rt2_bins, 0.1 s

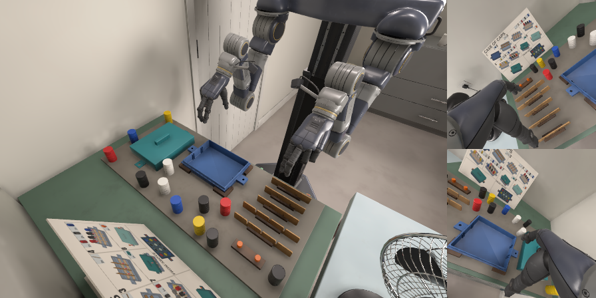R 423 -186 202, 0 0 -100, 100 -6 0, 96, tips 15 -12 123, 23 106 124, 6 106 125, -10 40 66, -21 39 60. L 454 151 217, 0 0 -100, -100 0 0, 96, tips 15 12 123, 23 -106 124, 6 -106 125, -10 -40 67, -22 -39 60. Base. Camera 908 262 656, -55 -46 -70, -65 76 2

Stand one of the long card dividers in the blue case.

0 128 128 128 128 128 128 0 128 128 128 128 128 128 128 128 128 128 128 128 128 128 128 128 128 128 128 128 128 0 128 128 128 128 128 128 128 128 128 128 128 128 128 128 128 137 115 131
